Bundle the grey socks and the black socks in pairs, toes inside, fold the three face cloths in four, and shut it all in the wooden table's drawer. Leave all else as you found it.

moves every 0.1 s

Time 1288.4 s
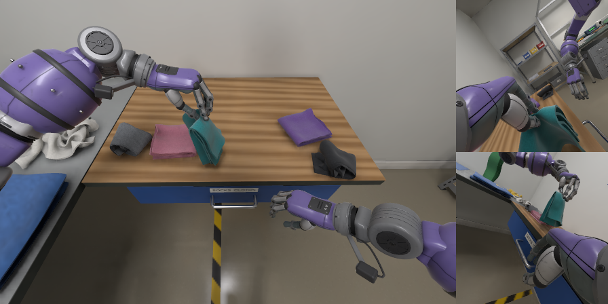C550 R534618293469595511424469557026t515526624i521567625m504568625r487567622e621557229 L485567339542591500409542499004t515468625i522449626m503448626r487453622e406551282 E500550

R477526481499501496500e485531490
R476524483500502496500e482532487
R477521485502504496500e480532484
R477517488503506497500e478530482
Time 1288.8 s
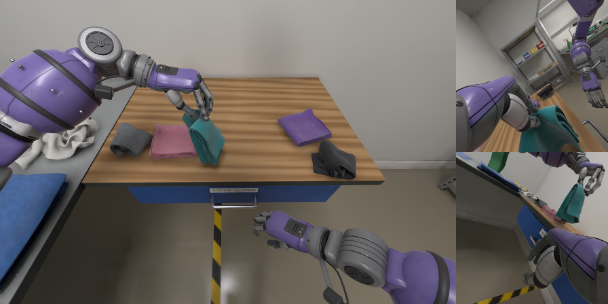C550 R523631285476596513425473560026t515526624i521567625m504568625r487567622e612573222 L485570339542591499409542500004t515468625i522449626m503448626r487453622e404553283 E500550

R478512491503508498500e477527482
R479509493504510498500e475526481
R480505496504511498500e474524480
R483500500505512499500e474521480
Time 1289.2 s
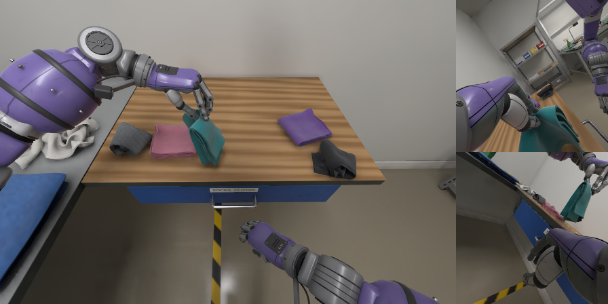C550 R515633282480596520433472568026t515526624i521567625m504568625r487567622e603582215 L485567339542591500409542499004t515468625i522449626m503448626r487453622e406551282 E500550

R485497503506514500500e473518480
R489495506506515501500e474516483
R493493510507516501500e476514486
R496492514507516502500e476512488
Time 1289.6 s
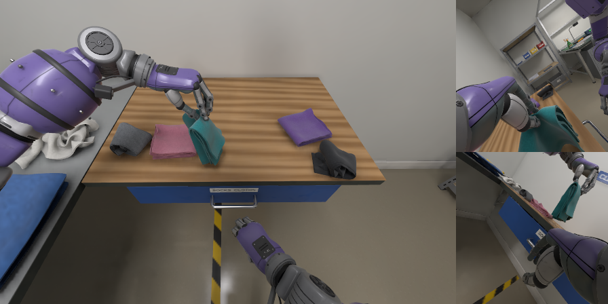C550 R510631285485593533450464579026t515526624i521567625m504568625r487567622e592590208 L485568339542591500409542499004t515468625i522449626m503448626r487453622e406551282 E500550

R499491516507516503500e477510491
R501490517507516503500e479510493
R502490516507515503500e481509496
R502489514508514503500e483507497
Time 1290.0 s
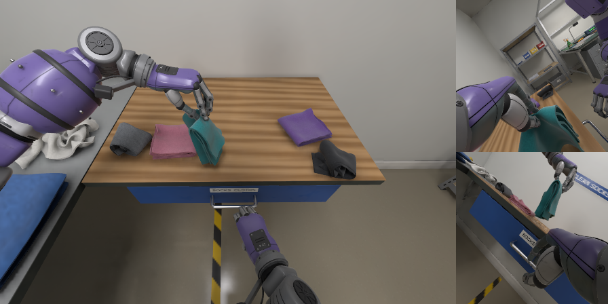C550 R511626293490589545472454584026t515526624i521567625m504568625r487567622e583594205 L485568339542591500409542499004t515468625i522449626m503448626r487453622e406551282 E500550

R502489512507512503500e485506497
R502491510506510503500e487505497
R502492508505508503500e490504498
R501493506504506503500e492503498
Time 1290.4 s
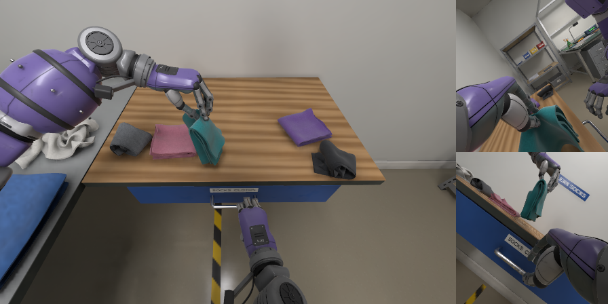C550 R512622298493584554487445583026t515526624i521567625m504568625r487567622e577596204 L485568339542591500409542499004t515468625i522449626m503448626r487453622e406551282 E500550

R501495504503504502500e494502499
R501498502502502500500
R500499501
hold
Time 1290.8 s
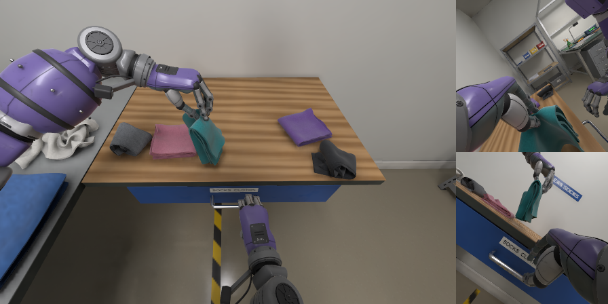C550 R512620299494582557491443582026t515526624i521567625m504568625r487567622e576597203 L485567339542591500409542499004t515468625i522449626m503448626r487453622e406551282 E500550

hold
hold
R499503501t500501500r500497500
R498506502501501501500t501507498i500496499m500498499
R498508504502502501500t500502500i500498500m500498500
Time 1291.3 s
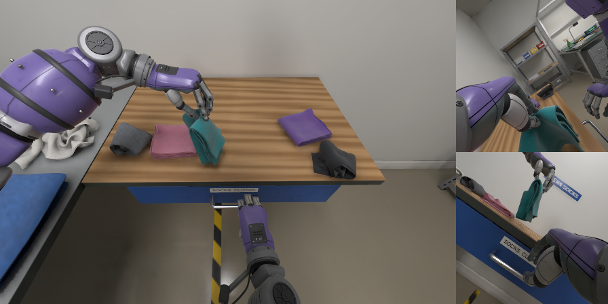C550 R511622300494581558492442581021t516530624i521565625m504567625r487565622e575597203 L485567339542591500409542499004t515468625i522449626m503448626r487453622e406551282 E500550

R497511505502502500500t500504499i500498499m500499500
R497513506502502500500t501510498i500495499m500498500
R497514507502502500500t500499500i500501500m500501500
R497514508502502500500t500504499i500497500m500498500
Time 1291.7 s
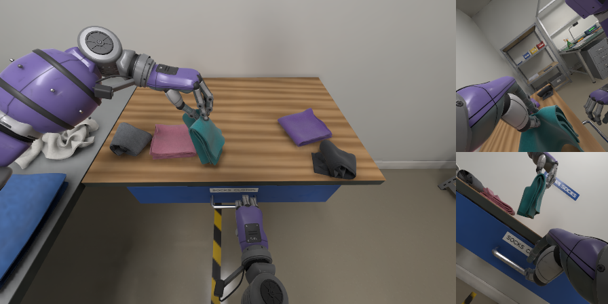C550 R510628303496580561495439579016t516534623i521563625m504566625r487564622e570599204 L485567339542591500409542499004t515468625i522449626m503448626r487453622e406551282 E500550

R497514508502502500500t499494502i500502501
R498513508
R499512509
R500512509
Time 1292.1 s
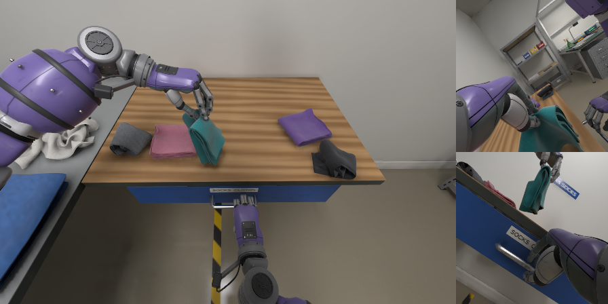C550 R509634307497579562496438579019t515530625i521564625m504564625r487564622e567600206 L485567339542591500409542499004t515468625i522449626m503448626r487453622e406551282 E500550

R500510508
R500508506
R500507505
hold
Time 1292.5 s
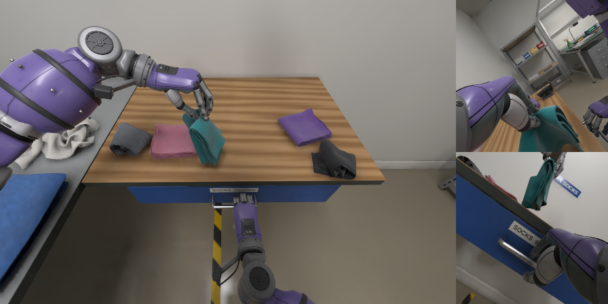C550 R509637309497579562496438579019t515530625i521564625m504564625r487565622e566601209 L485567339542591500409542499004t515468625i522449626m503448626r487453622e406551282 E500550

hold
hold
Rt500506500i500495500m500496500r500494499
hold
Rt500506500i500495500m500496500r500499500
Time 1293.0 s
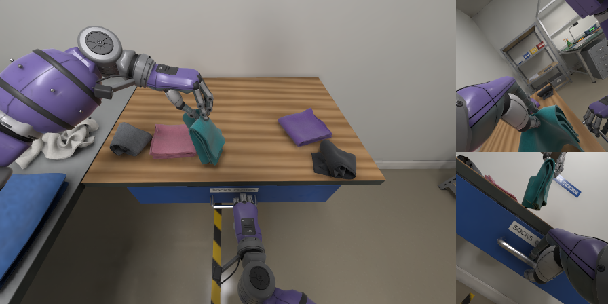C550 R509637309497579562496438579011t515534625i521561626m504561625r487562622e566601209 L485567339542591500409542499004t515468625i522449626m503448626r487453622e406551282 E500550

Rt500506500i500501500m500501500
Rt500505500i500501500m500501500
Rt500505500
Rt500503499i500496499m500499500r500498499
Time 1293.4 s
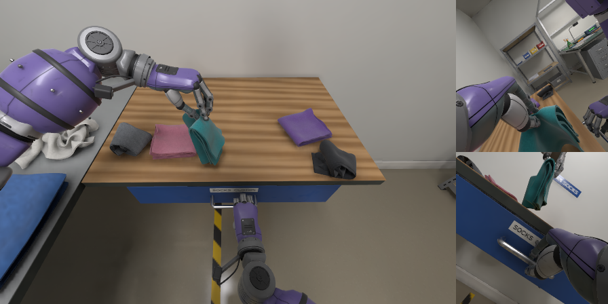C550 R509637309497579562496438579006t515540625i521562626m504562625r487563622e566601209 L485567339542591500409542499004t515468625i522449626m503448626r487453622e406551282 E500550

Rt501513494i499490497m500495498r500497499
Rt503525488i499483494m500492497r501495498
Rt505532481i499478490m501490495r501494498
Rt504529483i499480491
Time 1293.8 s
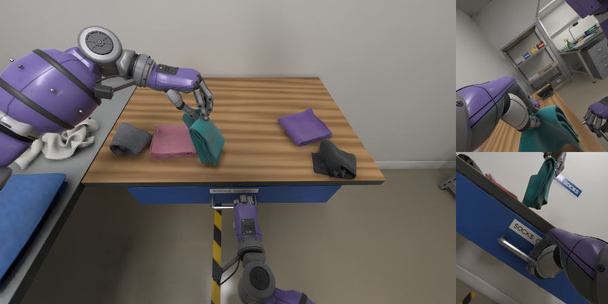C550 R509638309497579561496439579000t516547622i522557624m504556623r488560621e566601209 L485567339542591500409542499004t515468625i522449626m503448626r487453622e406551282 E500550

Rm500494498r500495498
Rt503526485i498482492m500496499r500496499
Rt504526485
Ri501482492
Re508499507
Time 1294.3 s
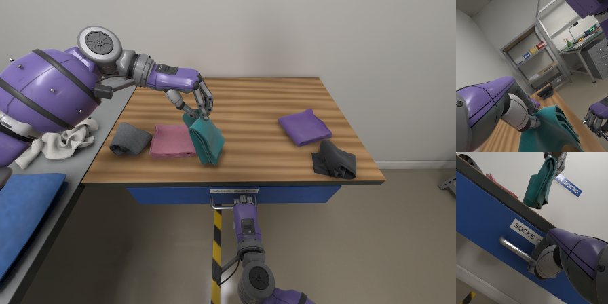C550 R509638309497579561496439579000t515547622i521556624m504555623r488558621e566601209 L485567339542591500409542499004t515468625i522449626m503448626r487453622e406551281 E500550

Re516499516
Re518499520
Re518498522
R499496498e515497519
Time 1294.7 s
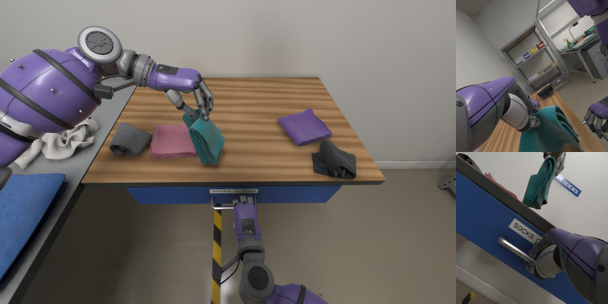C550 R509638309497579562496438579000t516546622i524555624m505554623r488557621e573601217 L485567339542591500409542499004t515468625i522449626m503448626r487453622e406551281 E500550

R499498495t503528484r500497499e508498509
R499499492
R498500488499500500500
R498500485498500500500
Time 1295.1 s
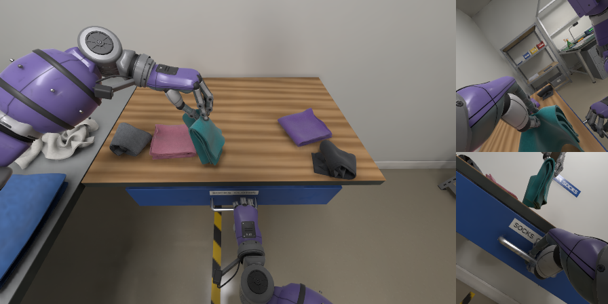C550 R509638307497579562497438579000t516548622i524555624m505554623r487557621e575600219 L485567339542591500409542499004t515468625i522449626m503448626r487453622e406551281 E500550

R499500482497499500500i495482492r501496499
R499499481496499500500t504526485m500496498
R499499480495500500500
R499499480495500499500
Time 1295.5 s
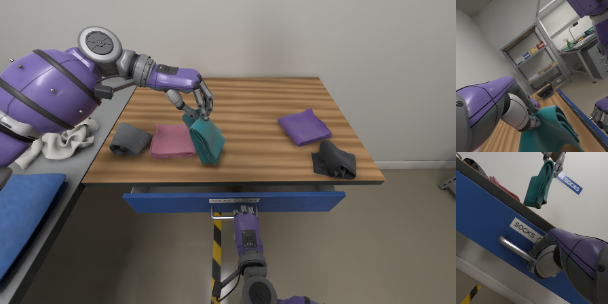C550 R509638300497582557497443582000t516548621i524555624m504554623r488556621e576599214 L485567339542591500409542499004t515468625i522449626m503448626r487453622e406551281 E500550

R499499480496499499500
R499499480496499500500i496481491m500496498r500496498
R499499480496500500500
R499499481496500499500e503497492
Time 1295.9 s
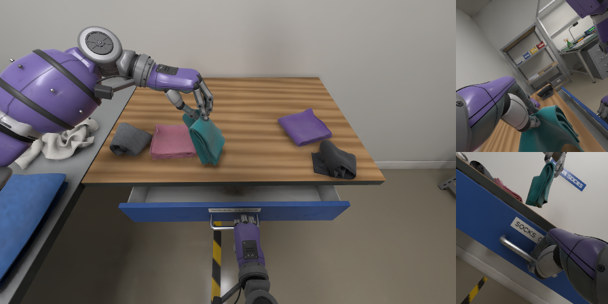C550 R509638293497585553496447585000t514548621i519556624m504553623r488556621e577598210 L485567339542591500409542499004t515468625i522449626m503448626r487453622e406551281 E500550

R500499481495500499500t506526485
R500499481495500500500
R500499481495500500500
R500499480495499499500t507525486
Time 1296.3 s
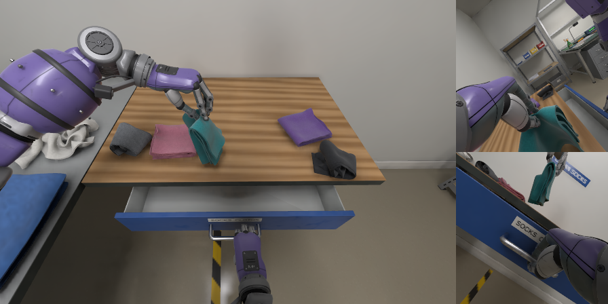C550 R509638286497588547496453588000t514548621i518556624m504553623r488556620e579596207 L485567339542591500409542499004t515468625i522449626m503448626r487453622e406551282 E500550

R500499481495499499500
R500499481495500500500
R500499481495500499500t506527484
R499499482495500499500
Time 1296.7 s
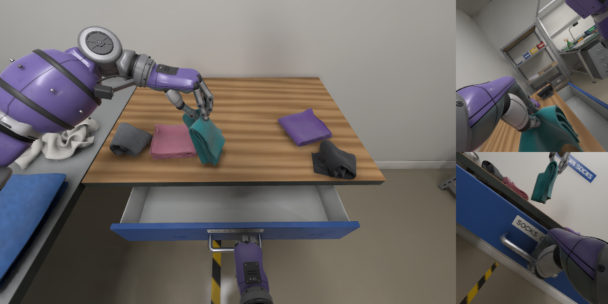C550 R509638278497591540495460591000t514549621i518556624m504553623r488556620e580595203 L485567339542591500409542499004t515468625i522449626m503448626r487453622e406551282 E500550

R499499483495500500500e503496494
R499499485496499500500
R500499488497499499500
R499499491t506527484r500497499
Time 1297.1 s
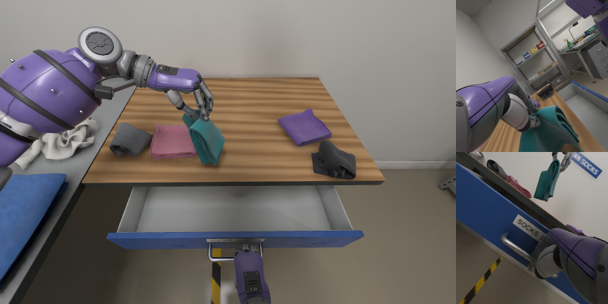C550 R508641273498594535495465593000t514549621i518556624m504553623r488555620e579596200 L485570339542591499409542500004t515468625i522449626m503448626r487453622e404553283 E500550

R499499494499500500500
hold
hold
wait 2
B498500500
